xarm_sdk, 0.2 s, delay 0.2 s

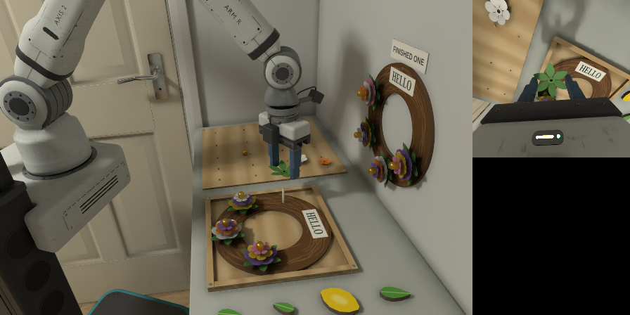R 185 -509 82, 0 -1 -100, -58 -81 0, 56. Base. Camera -473 -663 499, 81 33 -50, 33 -94 -8
arm.set_servo_cartesian([185.3, -509.1, 81.7, 179.7, -0.3, -35.5])
arm.set_gripper_position(430)
base.move(0.0, 0.0, 0.0)

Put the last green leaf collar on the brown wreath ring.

arm.set_servo_cartesian([169.6, -511.4, 77.5, 179.8, -0.3, -35.5])
arm.set_gripper_position(417)
base.move(0.2, 0.0, 0.0)
